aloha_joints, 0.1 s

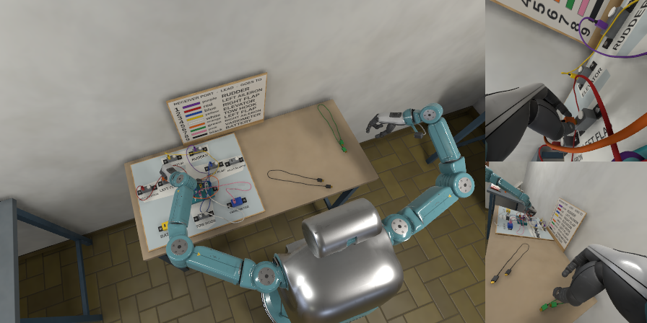R joints 101 81 -63 89 124 -80 -23, 474 -390 242, -4 31 -95, 75 64 18, 15, tips 15 26 124, 15 68 126, 7 44 74. L joints 102 60 -101 82 37 -59 47, 651 509 61, 9 48 -87, -96 -18 -20, 2, tips 11 -36 123, 15 -60 126, 7 -45 63. Torso joints 232. Base. Camera 23 322 1356, 41 -12 -90, -33 -95 -2
[1.775, 1.045, -1.763, 1.431, 0.650, -1.023, 0.818, 0.02, 0.011, -0.036, 0.123, 0.015, -0.060, 0.126, 0.007, -0.045, 0.063, 1.757, 1.413, -1.105, 1.560, 2.172, -1.403, -0.398, 0.15, 0.015, 0.026, 0.124, 0.015, 0.068, 0.126, 0.007, 0.044, 0.074, 0.232, 0.000, 0.000, 0.000]

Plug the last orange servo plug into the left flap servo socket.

[1.734, 1.084, -1.762, 1.474, 0.547, -0.969, 0.907, 0.00, 0.017, -0.057, 0.116, 0.020, -0.033, 0.114, 0.007, -0.045, 0.063, 1.759, 1.407, -1.104, 1.558, 2.168, -1.404, -0.394, 0.16, 0.015, 0.025, 0.125, 0.015, 0.068, 0.126, 0.007, 0.044, 0.074, 0.232, 0.000, 0.000, 0.000]
